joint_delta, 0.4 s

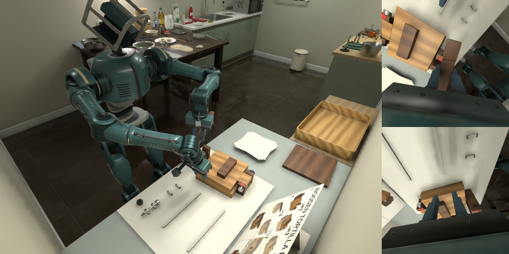R joints 88 15 -98 51 111 -73 -61, 604 -63 138, -2 33 -94, -100 -5 0, 32. L joints 85 19 -79 85 -96 99 -2, 493 53 196, 0 0 -100, -92 -39 0, 24. Torso joints 467. Base. Camera 988 -548 824, -54 60 -59, 74 67 1

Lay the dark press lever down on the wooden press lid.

L503503495485502493305476
